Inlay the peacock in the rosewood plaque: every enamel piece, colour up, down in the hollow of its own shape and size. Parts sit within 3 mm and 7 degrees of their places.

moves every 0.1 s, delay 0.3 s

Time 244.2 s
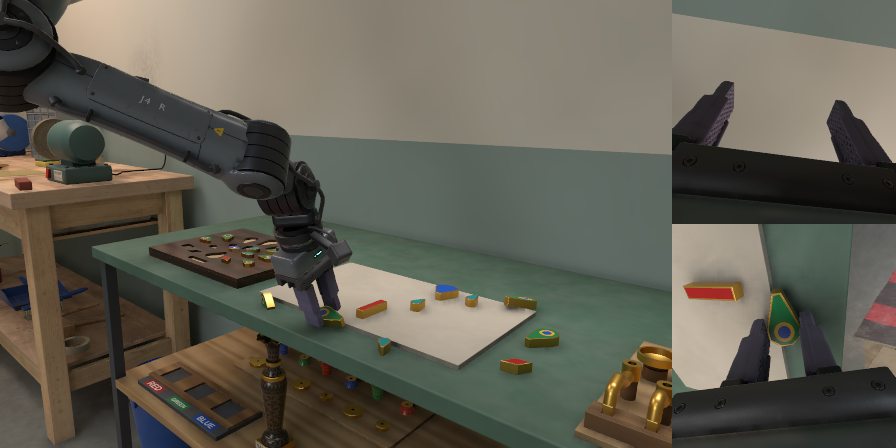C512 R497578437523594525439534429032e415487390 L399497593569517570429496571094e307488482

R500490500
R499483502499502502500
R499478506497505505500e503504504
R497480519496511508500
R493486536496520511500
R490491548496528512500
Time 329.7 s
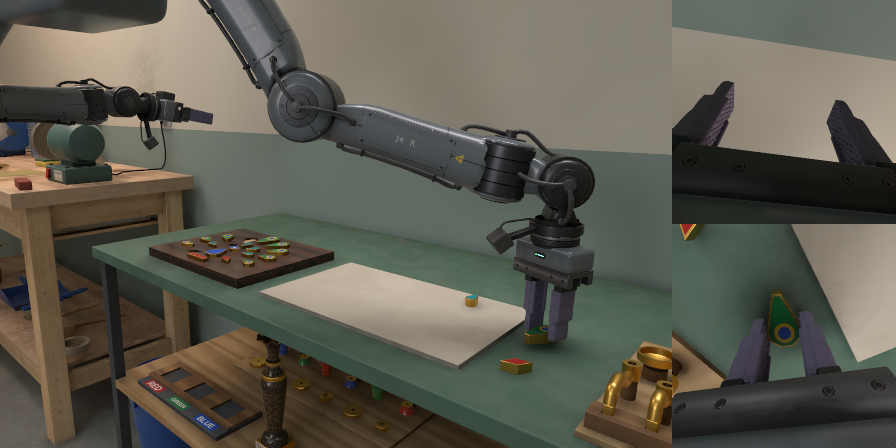C512 R576577421500600500456500590032e491499439 L411506601563517576424496565094e328496482

R476487537500494500500
R469494546500493500500
R466499548500493500500
R464500549500492501500
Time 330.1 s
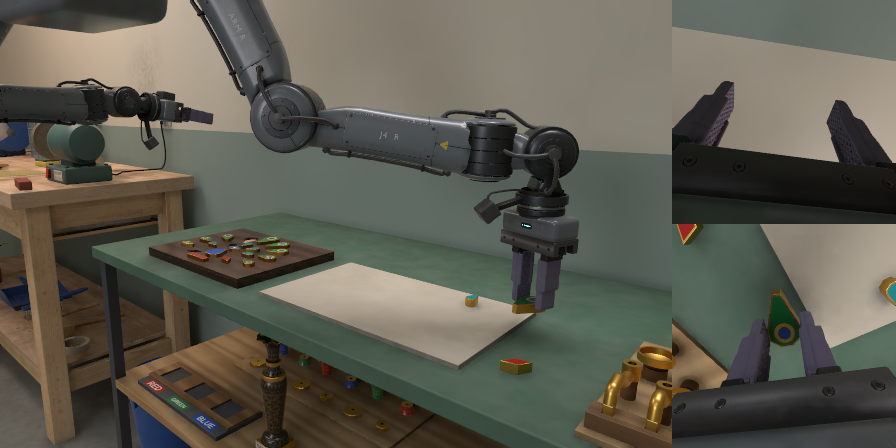C512 R571568429500600500453500588032e484503442 L411506601563517576424496564094e328496482

R464500548500492501500
R464500548501492500500
R462500547501492500500
R461500546500493500500
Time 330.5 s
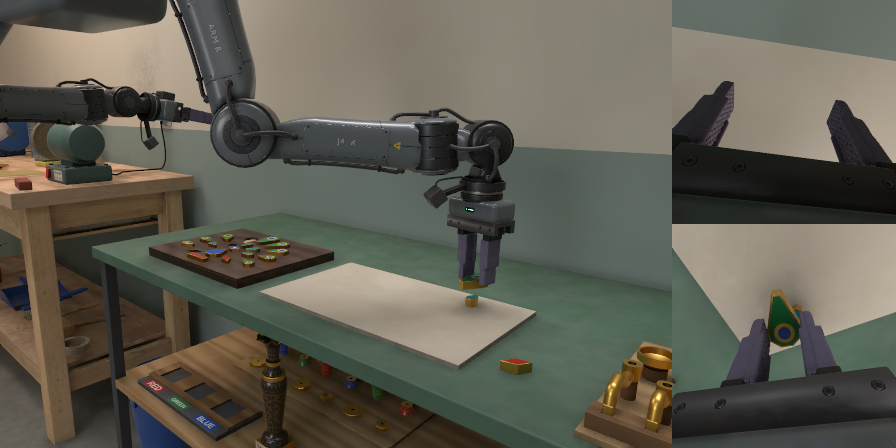C512 R556567451500600499443501582032e467509448 L411506601563517576424496564094e328496482

R461500546500493500500
R461500545500492501500
R460501545500492501500
R459500544501492500500
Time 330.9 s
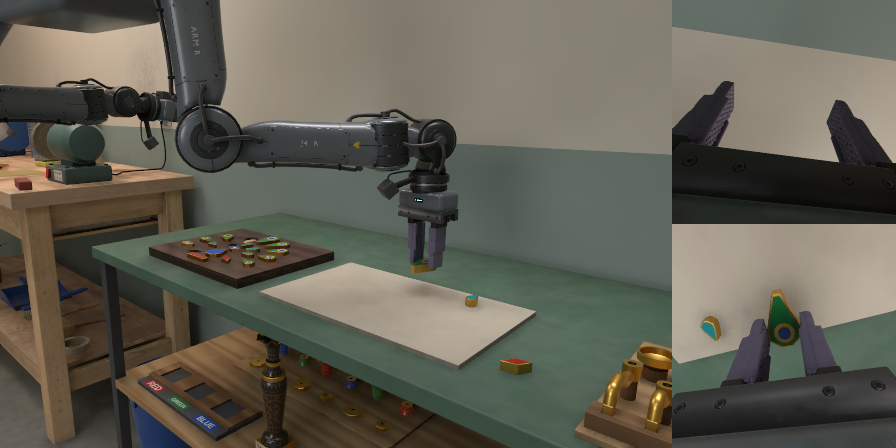C512 R539567472501600499434501575032e453511450 L411506601563517576424496564094e328496482

R458500543501492500500
R458500542500492500500
R458500541500492500500
R457500541500493501500
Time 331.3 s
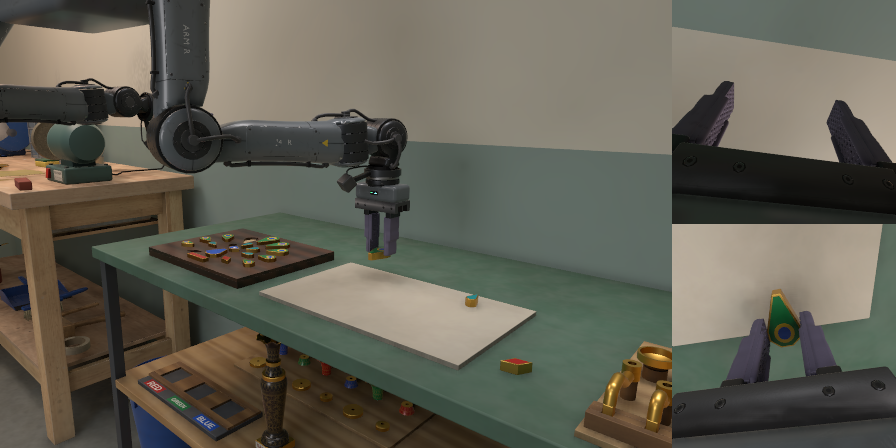C512 R521567492501600500425500566032e444511446 L411506601563517576424496564094e328496482

R455500540500493501500
R455499540501492500500
R455500539501492500500
R454500538500492500500
